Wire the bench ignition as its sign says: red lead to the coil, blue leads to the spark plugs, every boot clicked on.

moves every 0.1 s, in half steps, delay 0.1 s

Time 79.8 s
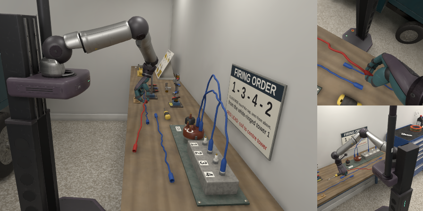C519 R491602580542588477409540487010t515532624i524558626m506557625r490543556l478542551e478501526

R555484462463496470500t503524491
R556482460463494471500t503525490i497485494
R557482458462492473500t503528488i497484493m500489495
R562482456458490476500t503525490i497485494m500490496
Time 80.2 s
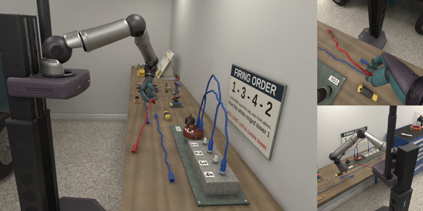C519 R502599573557572461418551474010t514533624i524558626m506557625r490543556l478542551e475500534

R566482454459486479500t503524491i497486495m500491496
R569480453458482485500t503527489i496485494m499490495
R569480448459480489500t503525490i496486494
R569480448459478494500t503527489i496485494
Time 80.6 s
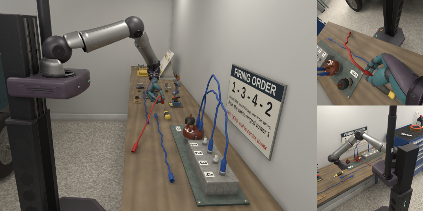C519 R514596565568554451427551455010t515533624i524558626m506557625r490543556l478542551e474503540

R570478449457476497500t503530488i497483493m500489495
R570478451458474500500t503531486i497482492
R569478448459474503500
R569478448461474504500m499488494
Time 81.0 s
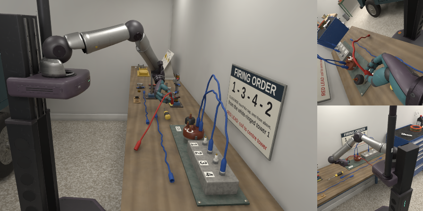C519 R527592556576541449435538434009t515533624i525558626m507557625r490543556l478542551e473507543

R569478448461474504500
R569478448459474503500
R566484449461474504500
R558506457466476506500
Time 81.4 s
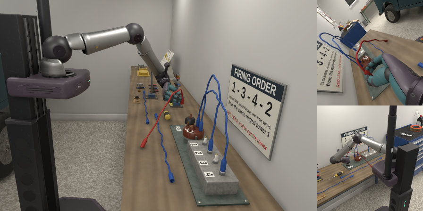C519 R539588547583531453446519418009t515533624i525558626m507557625r490543556l478542551e474511543

R547528465473478510500
R533540478480484510500t503527489i496484494m498489495
R520540485487488509500t503526490m498490496
R508526493t502522492i497486495m499492497
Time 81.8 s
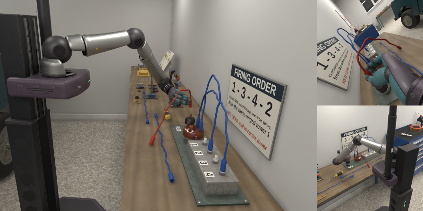C519 R548592542586529458456502410009t515533624i524558626m506557625r490543556l478542551e475517543

Rm500492496
hold
R499498497
hold
